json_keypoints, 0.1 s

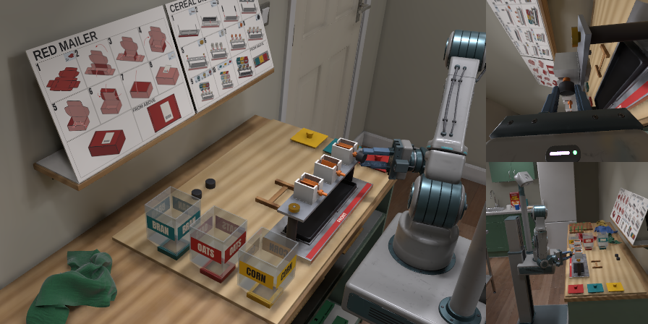R 304 -178 171, 85 53 2, 2 0 -100, 30. Base. Camera -115 1111 967, 46 -71 -54, -82 -57 4
{"arm": {"points": [202.7, -241.5, 168.7, 304.1, -178.1, 195.8, 304.9, -177.8, 145.5]}, "base": [0.0, 0.0, 0.000]}

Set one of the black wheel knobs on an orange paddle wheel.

{"arm": {"points": [202.7, -240.4, 167.9, 305.2, -178.1, 178.9, 305.4, -178.1, 158.5]}, "base": [0.3, 0.0, 0.001]}
